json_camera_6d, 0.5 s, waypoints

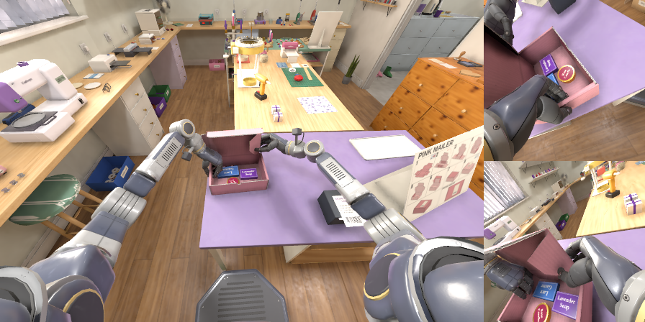R 63 -60 705, -90 33 28, -8 -76 65, 17, tips 15 36 122, 21 66 124, 4 69 124, -12 69 122, -28 71 109. L -132 61 717, -16 75 64, -98 -6 -18, 4, tips 16 -35 124, 22 -54 125, 4 -54 124, -12 -54 121, -27 -51 109. Base. Head -3 49. Camera 1428, 0 -65 -76
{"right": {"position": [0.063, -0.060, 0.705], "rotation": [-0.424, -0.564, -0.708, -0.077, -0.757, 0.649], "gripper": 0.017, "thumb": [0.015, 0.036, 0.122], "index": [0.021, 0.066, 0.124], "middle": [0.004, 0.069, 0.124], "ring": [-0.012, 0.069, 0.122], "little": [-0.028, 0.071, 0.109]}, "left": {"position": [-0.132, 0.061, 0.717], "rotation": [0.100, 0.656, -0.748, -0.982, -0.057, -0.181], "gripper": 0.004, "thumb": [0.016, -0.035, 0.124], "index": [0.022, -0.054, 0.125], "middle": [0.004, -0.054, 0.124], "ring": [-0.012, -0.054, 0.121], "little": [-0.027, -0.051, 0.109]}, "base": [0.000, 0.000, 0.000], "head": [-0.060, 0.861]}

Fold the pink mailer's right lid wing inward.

{"right": {"position": [0.054, -0.060, 0.706], "rotation": [-0.424, -0.565, -0.708, -0.078, -0.756, 0.649], "gripper": 0.000, "thumb": [0.017, 0.050, 0.117], "index": [0.021, 0.053, 0.121], "middle": [0.004, 0.061, 0.123], "ring": [-0.012, 0.060, 0.120], "little": [-0.028, 0.065, 0.109]}, "left": {"position": [-0.132, 0.064, 0.719], "rotation": [0.101, 0.655, -0.749, -0.981, -0.058, -0.183], "gripper": 0.000, "thumb": [0.021, -0.077, 0.100], "index": [0.019, -0.033, 0.114], "middle": [0.005, -0.044, 0.119], "ring": [-0.012, -0.051, 0.119], "little": [-0.026, -0.049, 0.108]}, "base": [0.000, 0.000, 0.000], "head": [-0.060, 0.861]}
